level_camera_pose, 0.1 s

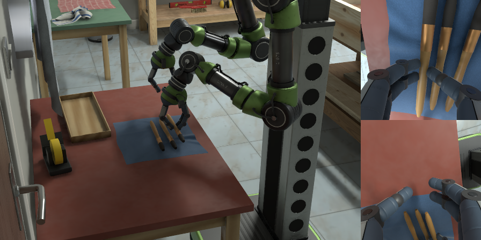R -73 800 1804, 0 100 0, 100 0 9, 24, tips 0 -21 145, 12 20 147, -12 20 147. L -26 852 1604, 5 100 1, -96 5 -26, 8, tips 0 17 145, 12 -8 146, -12 -8 147. Base. Camera 1650, -1 46 89, 100 1 0
R482700701500600500600500509024t500500500i500500500m500500500 L493713651505600501404505474008t500500500i500500500m500500500 B500500500

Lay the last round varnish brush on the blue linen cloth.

L494718651505600501403505474000t500489496i500510495m500511495
